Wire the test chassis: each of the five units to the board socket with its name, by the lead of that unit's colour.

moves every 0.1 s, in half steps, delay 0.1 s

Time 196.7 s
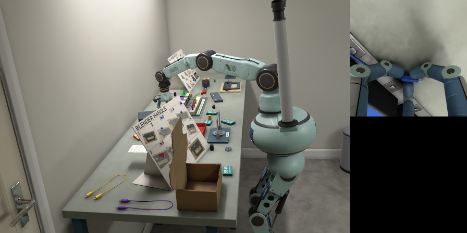C520 R472693795501600505473495596015t500483633i509505633m484509633e537602742

Rt500508496i492496493m510495494
R498500501i492496493
R487494506502502504500
R476486511504504509500i492499495m508494495
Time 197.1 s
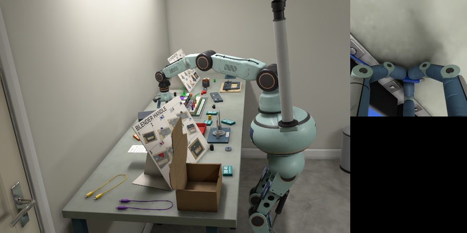C520 R471693796500600505473495596010t500487631i509502631m486509632e537603742

R469486514506506513500t500503498
R467492515508506514500i492501496
R464498517509506516500
R465502516507506516500
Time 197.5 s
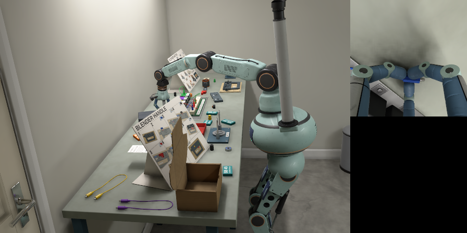C520 R464691799490599511479487597009t500487631i509502631m486509632e537604742

R471510513507506515500
R477514513505506511500
R485510507503504507500i491502496m507493495
hold
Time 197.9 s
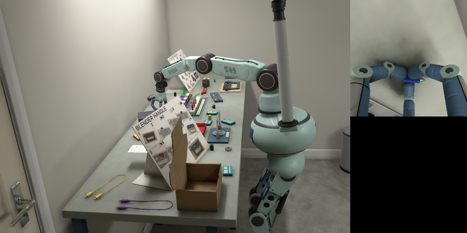C520 R459693802483597515484482597009t500487631i509502631m486509632e536607742

Ri491503495
hold
hold
hold
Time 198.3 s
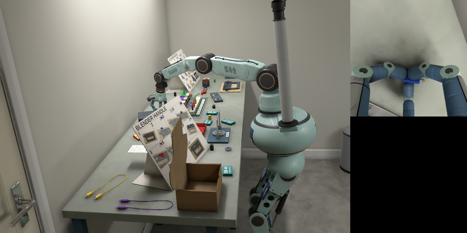C520 R459693802483597515484482597009t500487631i508503632m485509632e536607742

Rt500502499i495500497m505495497
Rt500500499i499500499m502499499
Rt500498500i501501500m499501500
Rt500496500i503502500m497502500
